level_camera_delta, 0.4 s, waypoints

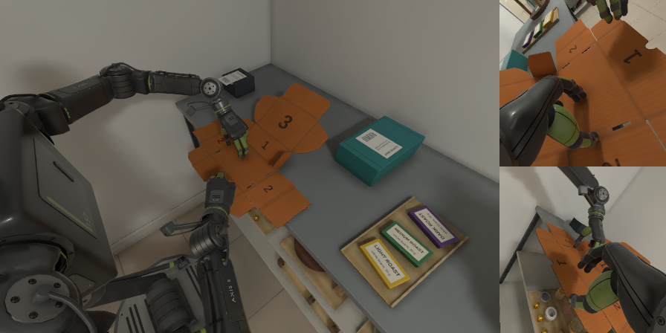R -131 567 392, -2 84 54, 5 -54 84, 47, tips 15 15 125, 24 78 125, 6 78 126, -10 40 66, -22 39 60. L -97 590 604, 0 100 3, -65 -2 76, 64, tips 15 -8 124, 24 -87 125, 6 -88 125, -10 -40 66, -21 -39 60. Base. Camera 1428, -5 75 65, 100 7 0

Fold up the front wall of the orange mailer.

R489521534515501497501t500500500i500500500m500501500r500500500l501500500 L497512501502500503502t500500500i501498500m499498502r500500499l500500500 B500501500
